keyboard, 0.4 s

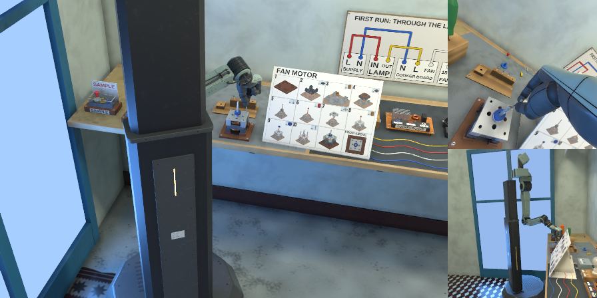R 104 1048 1799, 7 99 10, 39 -12 91, 0, tips 20 46 148, 22 66 150, 8 53 81, -13 50 72. Base. Camera 1183, 1 58 81, 100 -1 0

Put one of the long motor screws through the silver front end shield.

> f6
